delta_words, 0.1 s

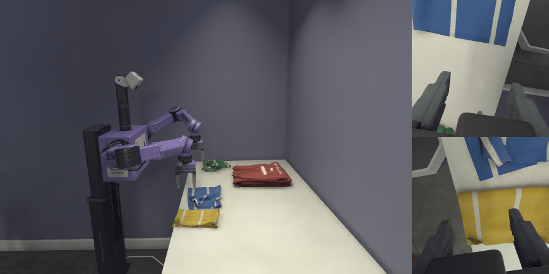R -113 513 1261, 0 100 -1, 100 0 -2, 68. L -77 482 1588, 0 100 0, -100 0 3, 71. Base. Camera 1456, -1 21 98, 100 3 0

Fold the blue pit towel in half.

R right 17 down 15 away 12 close 8 L right 5 down 3 near 16 tipnear 3 open 7 B500500500
